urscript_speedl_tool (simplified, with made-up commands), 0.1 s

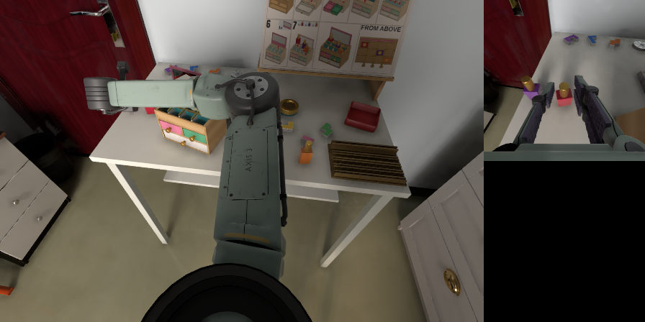R -321 461 664, -2 58 82, 100 0 2, 35. Base. Camera 542, 0 77 64, 100 0 0

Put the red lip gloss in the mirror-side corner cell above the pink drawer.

speedl(in_tool([-0.006, 0.002, 0.005, 0.00, 0.00, 0.00]), a=5)
rq_move(181)
set_base([0.000, 0.000, 0.00])
